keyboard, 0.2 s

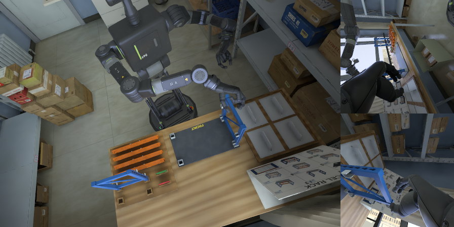R 143 750 377, 20 67 -71, 96 -1 26, 34, tips 15 22 124, 24 71 125, 6 71 125, -10 40 66, -21 39 60. L 179 896 745, 40 64 -66, 85 0 52, 24, tips 15 -27 124, 24 -67 125, 6 -66 125, -10 -40 66, -21 -39 60. Base. Camera 1069, -17 88 44, 98 19 0

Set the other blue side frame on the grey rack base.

R> a29 r12 s15 i4 e5 j1 L> x1
